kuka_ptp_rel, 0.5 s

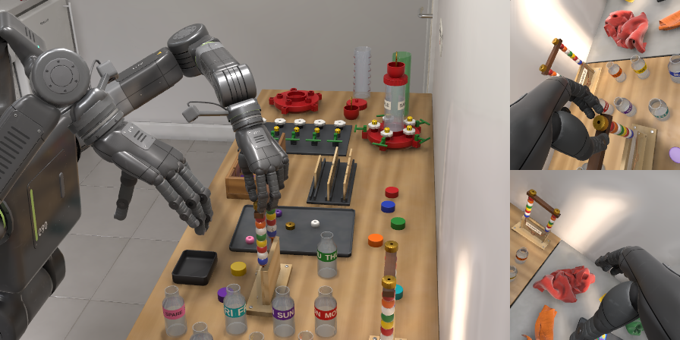R joints 134 58 -78 98 -87 103 -140, 436 -303 432, 0 0 -100, 100 0 0, 96, tips 15 -12 123, 21 106 124, 4 106 125, -13 107 122, -28 104 102. L joints 123 39 -100 104 102 -57 16, 486 67 247, -1 1 -100, -65 76 1, 29, tips 15 -25 124, 24 -69 125, 6 -69 126, -10 -40 66, -22 -39 59. Torso joints 233. Base. Camera 745 -1080 914, -20 87 -46, 98 20 -5

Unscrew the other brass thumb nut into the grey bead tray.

R: PTP_REL {A1 0.42, A2 -0.19, A3 0.17, A4 -0.31, A5 0.11, A6 0.36, A7 -0.08}
L: PTP_REL {A1 -11.87, A2 -9.04, A3 12.71, A4 -23.91, A5 24.11, A6 -24.79, A7 -64.71}
L: GRIP(29.2)
SET_torso({t1 -2.5})
